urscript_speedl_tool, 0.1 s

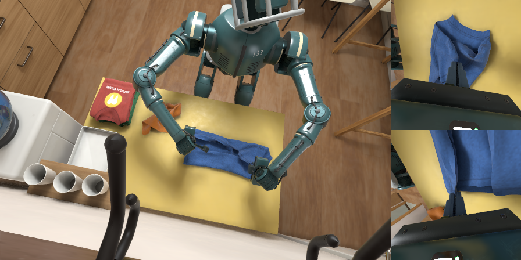R 33 999 323, 10 86 50, -16 51 -84, 2. L 328 968 171, 11 90 41, -16 43 -89, 2. Base. Camera 1796, 6 94 33, 100 -6 0

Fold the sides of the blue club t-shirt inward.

speedl(in_tool([0.005, 0.020, 0.020, 0.18, -0.01, 0.00]), a=5) # right
rq_move(249) # right
speedl(in_tool([0.000, 0.062, 0.061, 0.14, -0.05, 0.03]), a=5) # left
rq_move(251) # left
set_base([0.000, 0.000, 0.00])
